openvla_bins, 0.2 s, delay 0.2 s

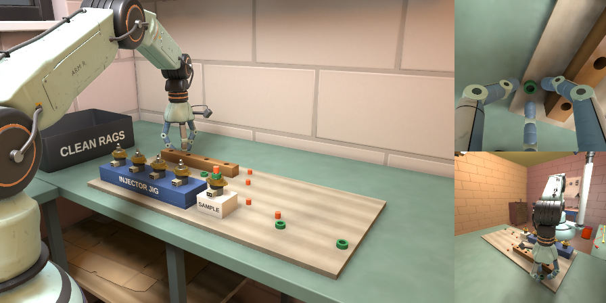R -143 -10 1155, 2 95 32, -67 25 -70, 37, tips 0 -26 147, 23 13 147, -23 13 147. Base. Camera 398, -2 -94 -33

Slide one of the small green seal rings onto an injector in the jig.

128 128 128 128 128 128 53 128 131 128 124 126 128 132 126 128 128 128 128
